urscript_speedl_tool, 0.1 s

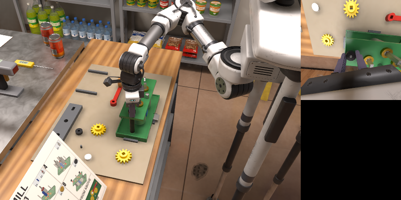R -49 788 784, 0 100 0, -12 0 99, 29. Base. Camera 938, 2 68 73, 100 -3 0

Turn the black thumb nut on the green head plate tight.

speedl(in_tool([-0.006, -0.001, 0.002, 0.00, 0.00, 2.11]), a=5)
rq_move(255)
set_base([0.000, 0.000, 0.00])
